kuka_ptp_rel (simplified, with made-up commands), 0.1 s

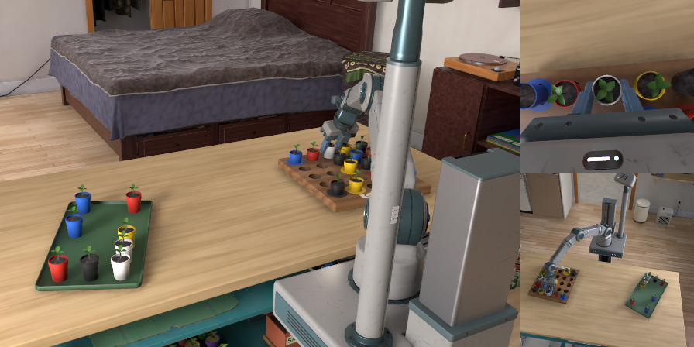R joints 32 61 8 55 11 39 -34, 771 -326 58, 50 -1 -87, -4 -100 -1, 40. Torso joints 504. Base. Camera -780 771 779, 81 -44 -40, -46 -89 3

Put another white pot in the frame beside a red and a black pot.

PTP_REL {A1 0.02, A2 -0.13, A3 -0.01, A4 0.36, A5 0.05, A6 -0.26, A7 0.05}
GRIP(55.4)
